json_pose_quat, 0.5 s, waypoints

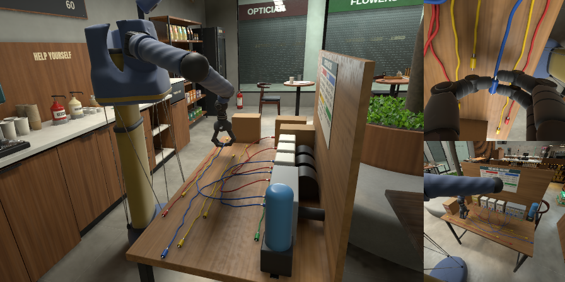R 536 -246 66, 3 7 -100, -98 19 -1, 6, tips 0 -15 157, 15 13 159, -15 13 160. Base. Camera 543 -1743 637, -5 94 -34, 100 4 -5
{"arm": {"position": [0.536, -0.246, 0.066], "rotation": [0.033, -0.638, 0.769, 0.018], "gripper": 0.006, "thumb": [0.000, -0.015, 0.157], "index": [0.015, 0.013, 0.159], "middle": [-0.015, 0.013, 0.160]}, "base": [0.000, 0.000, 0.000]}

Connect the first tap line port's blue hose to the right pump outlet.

{"arm": {"position": [0.557, -0.326, 0.093], "rotation": [0.022, -0.531, 0.847, 0.039], "gripper": 0.000, "thumb": [0.000, 0.003, 0.146], "index": [0.015, -0.001, 0.151], "middle": [-0.015, -0.005, 0.150]}}
